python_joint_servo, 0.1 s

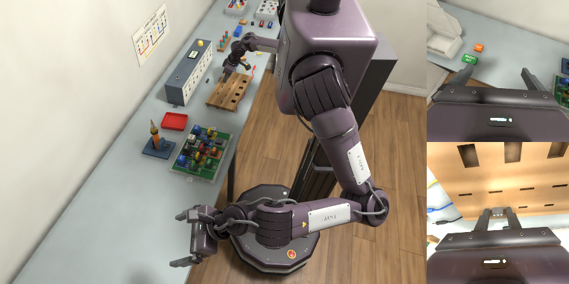R joints -18 24 41 73 -48 -43 30, 306 -577 36, 27 -10 -96, 34 94 0, 38. L joints -34 25 53 126 -65 -26 -121, 397 454 323, 75 2 -66, 4 -100 0, 110. Torso joints 919. Base. Camera 269 721 1051, 6 -63 -77, -100 -6 -3
right.servo_j([-0.317, 0.414, 0.719, 1.279, -0.844, -0.754, 0.529])
right.gripper.move(0.038)
left.servo_j([-0.590, 0.441, 0.918, 2.201, -1.126, -0.460, -2.106])
left.gripper.move(0.110)
torso.move(0.919)
base.move(0.000, 0.000, 0.000)

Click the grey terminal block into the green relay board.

right.servo_j([-0.310, 0.418, 0.723, 1.266, -0.857, -0.753, 0.531])
right.gripper.move(0.012)
left.servo_j([-0.589, 0.442, 0.917, 2.201, -1.126, -0.460, -2.105])
